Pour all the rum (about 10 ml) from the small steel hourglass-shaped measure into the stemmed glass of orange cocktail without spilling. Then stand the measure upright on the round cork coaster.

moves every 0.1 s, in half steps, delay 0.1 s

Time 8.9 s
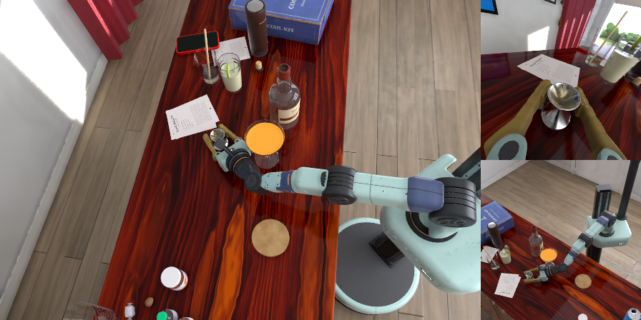C564 R453724379445528579582501557036e531688321

R500500500500500500487
hold
hold
hold
R500500500500500500497
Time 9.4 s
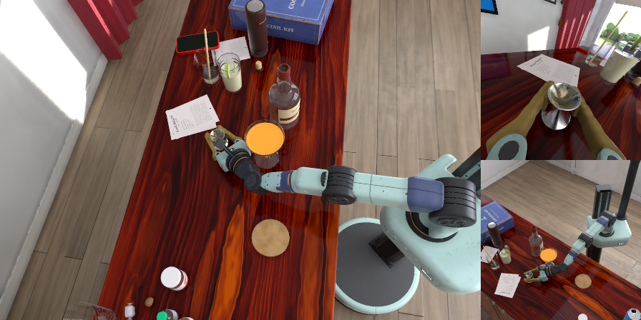C564 R453724379445528579582501557023e531688321

hold
R500500500500500500496
hold
R501500498
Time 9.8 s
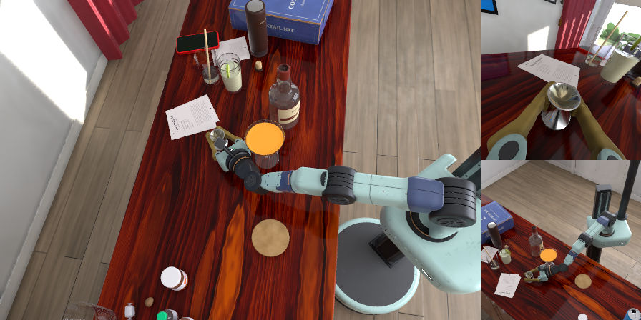C564 R453724379445528579582501557016e531688321

R500498496503500499500
R500494491
R498490484
R495482476500502500500
